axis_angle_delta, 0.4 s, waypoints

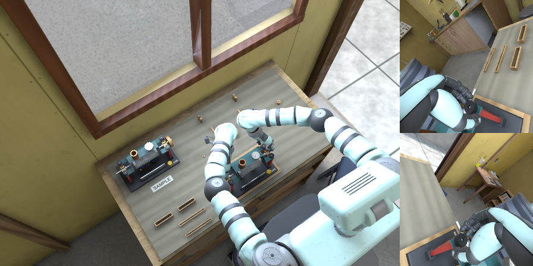R 440 -129 150, 0 0 -100, -92 -40 0, 28, tips 13 19 104, 20 59 105, 6 60 105. L 445 89 151, 0 1 -100, 88 -48 0, 28, tips 13 -19 104, 20 -59 105, 5 -60 105. Base. Camera 50 435 1609, 37 -22 -90, -56 -83 -3

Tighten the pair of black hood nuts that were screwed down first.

right position: -0.1 0.0 -0.1; rotation: 0.02 0.04 1.00 1.6; gripper: 1.7; thumb: 0.0 0.8 0.0; index: 0.0 -0.5 0.0; middle: 0.0 -0.8 0.0
left position: -0.1 -0.1 -0.1; rotation: -0.22 0.06 0.97 1.7; gripper: 1.6; thumb: 0.0 -0.8 0.0; index: 0.0 0.5 0.0; middle: 0.0 0.8 0.0
base: 0.0 0.0 0.0
